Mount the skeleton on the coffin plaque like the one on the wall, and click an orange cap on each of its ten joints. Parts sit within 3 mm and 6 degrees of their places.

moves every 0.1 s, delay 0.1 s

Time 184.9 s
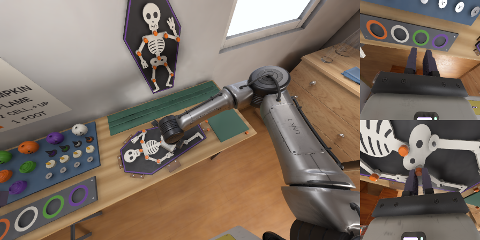C560 R492640299499600500550500587013e567571323 L371605246500600500591500541018e365569165

hold
R500509500
R500506500
R500503500
R500501500
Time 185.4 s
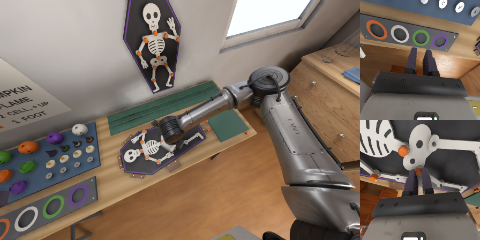C561 R492640299499600501550500587013e567571323 L371605246500600500591500541018e365569165

R500500500
hold
hold
R500500500500500500510
R500500500500500500507
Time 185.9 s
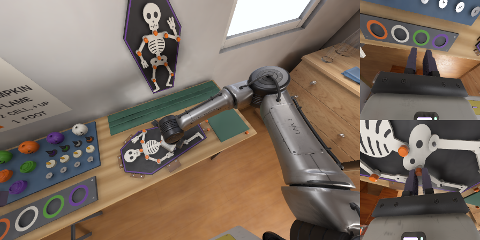C561 R492640299499600500550500587013e567571324 L371605246500600500591500541018e365569165

hold
hold
hold
hold
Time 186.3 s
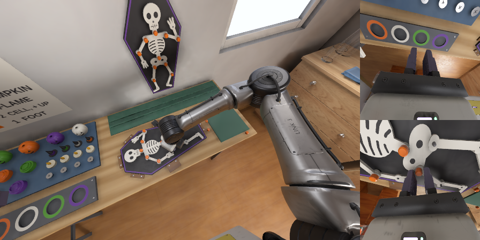C561 R492640299499600500550500587020e567571324 L371605246500600500591500541018e365569165

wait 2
R500497500
R501492500
R505486501500501500500
R512482502500503500524
R529486505500506500500
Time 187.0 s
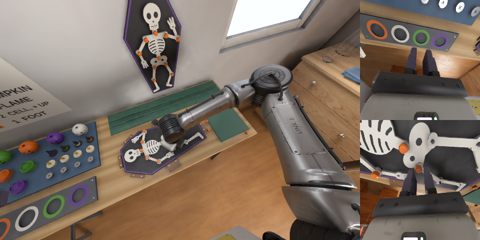C561 R493637299499600500550500587020e568569324 L371605246500600500591500541018e365569165

R546492507500508500500e548491494
R560498509500511500500
R565499510500512500500
R568501511499513499500
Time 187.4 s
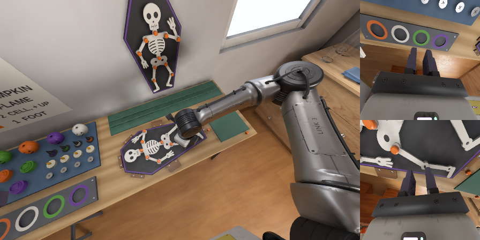C561 R510633302499600501559500580030e586565321 L371605246500600500591500541018e365569165

R567500511500512499500
R567500511500512499500e569498462
R567500511500513499500
R567500511500513500500
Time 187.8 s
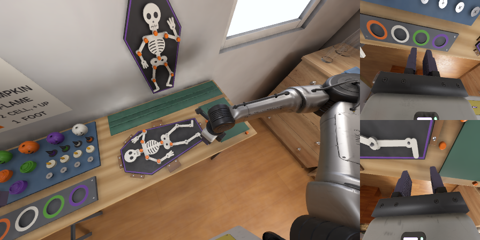C561 R537633307499600500573500569044e617566309 L371605246500600500591500541018e365569165

R567501511500512500500
R566501510500512499500
R563500510499512499500
R556500510500511499500
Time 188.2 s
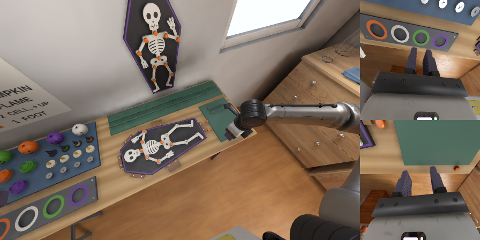C561 R565633311499600500584500555044e641568286 L371605246500600500591500541018e365569165

R547501509500509499500
R534503506500507499500
R523506504500505500500
R513509502
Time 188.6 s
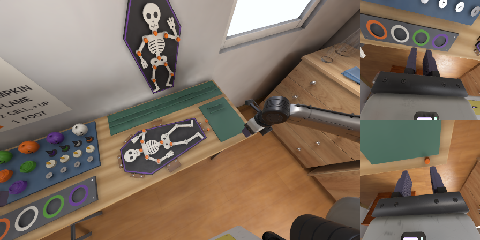C561 R585634315500600500590500543044e651571270 L371605246500600500591500541018e365569165

R507510501
R502508501
R500505501
R499503500
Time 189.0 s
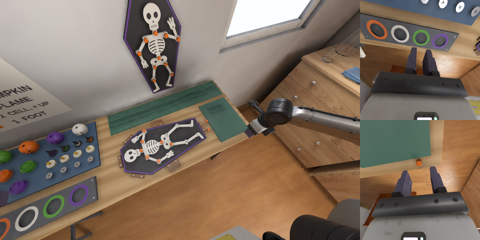C561 R589637315500600500591500541044e652571267 L371605246500600500591500541018e365569165

hold
hold
hold
hold
R500504500500500500480
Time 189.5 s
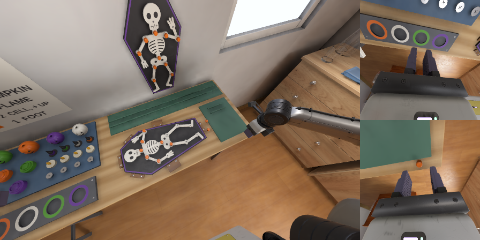C561 R589638315500600500591500541044e652571267 L371605246500600500591500541018e365569165

R500508500
R500512500
R500512500
R500512500
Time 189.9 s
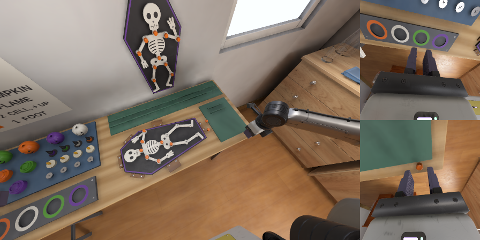C561 R589642315500600500591500541029e651572268 L371605246500600500591500541018e365569165

R500510500
R501507500
R500504500
hold
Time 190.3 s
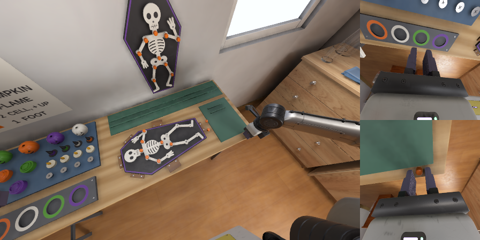C561 R589645315500600500591500541024e651572269 L371605246500600500591500541018e365569165

hold
R500500500500500500476
hold
hold
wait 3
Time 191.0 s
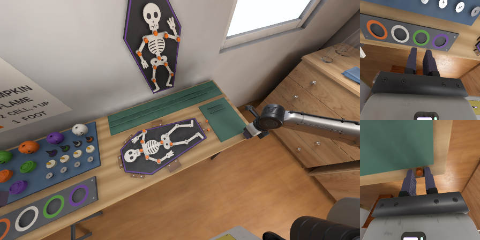C561 R589646315500600500591500541018e651572270 L371605246500600500591500541018e365569165

hold
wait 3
R500496500
R498491500
R490481500500499500500
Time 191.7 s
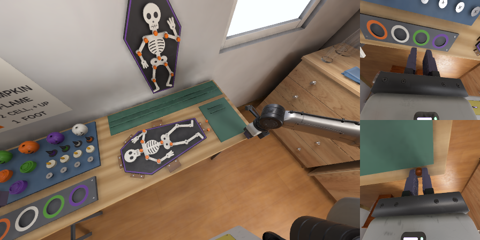C561 R589645315500600500591500541013e651572269 L371605246500600500591500541018e365569165

R479474500500497500500
R460474499500494500500e485492530
R444480499500492500500e473488546 Le500498500
R434489499500491500500e462487557
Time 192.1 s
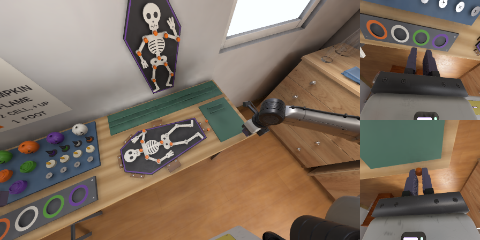C561 R580636315500600500589500545013e648571275 L371605246500600500591500542018e365569165

R433497499500490500500e453491559
R432500497499490500500e448492557
R432500497499490501500e442495552
R431500498500490501500e438495547
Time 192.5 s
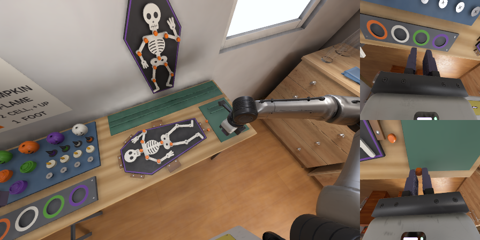C561 R553633314501600500582499557013e630566298 L371605246500600500591500541018e365569165

R431500498500490501500e435497541
R432500498500490500500e432497535
R433500498500490500500
R433500498500490501500
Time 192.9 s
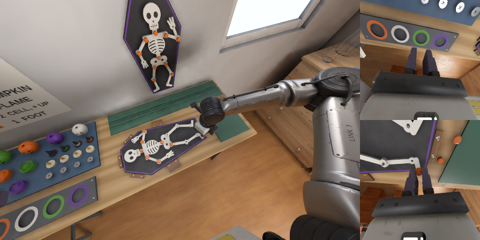C561 R524633313501600499574500568013e603564316 L371605246500600500591500541018e365569165

R435501498500490501500
R442500498500491501500
R452500498501493500500e450499505
R465501499501495500500 Le500500499
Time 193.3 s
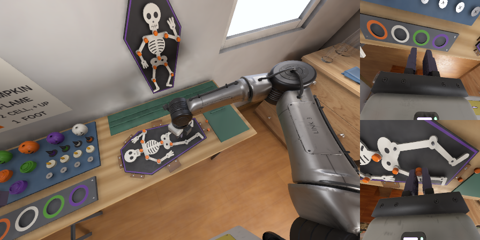C561 R495633312500600499563500578013e571565323 L371605246500600500591500541018e365570165

R477502500500496500500
R487503501
R494507500
R499505500
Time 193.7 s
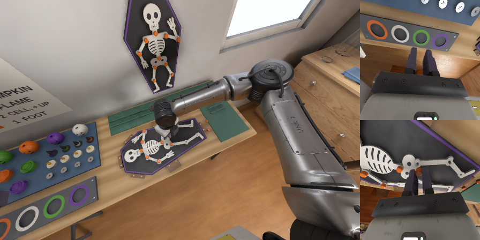C560 R487634312501600500559500581013e564565323 L371605246500600500591500541018e365570165

R500503500
hold
R500500500
hold
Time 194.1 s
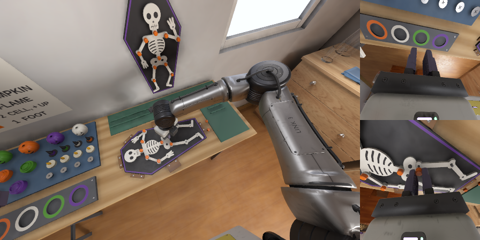C561 R486636312500600500559500581013e563566323 L371605246500600500591500541018e365569165

hold
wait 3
R500502500501500500500
R501504499
R501506498
